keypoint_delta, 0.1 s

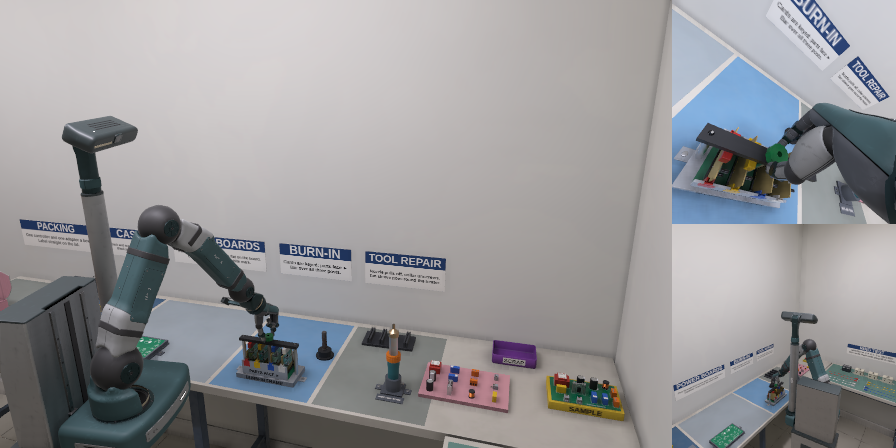R -238 825 1480, 0 100 0, 58 0 81, 16, tips 15 24 124, 16 64 126, 7 44 63. Base. Camera 969, -1 29 96, 100 3 0

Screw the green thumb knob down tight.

R500500500508500511490500487t500507498i501493497m500500501 B500500500
